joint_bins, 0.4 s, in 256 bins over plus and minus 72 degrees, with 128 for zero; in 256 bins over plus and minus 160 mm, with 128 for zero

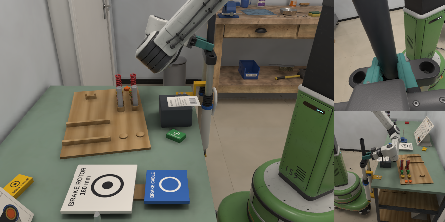R joints 26 42 93 84 -113 -88 96, 216 -362 222, -86 38 -33, 41 91 0, 28. Torso joints 596. Base. Camera 840 590 558, -36 -79 -49, -91 42 0

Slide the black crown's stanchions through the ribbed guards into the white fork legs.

130 123 131 113 131 128 142 0 128 128 128 128
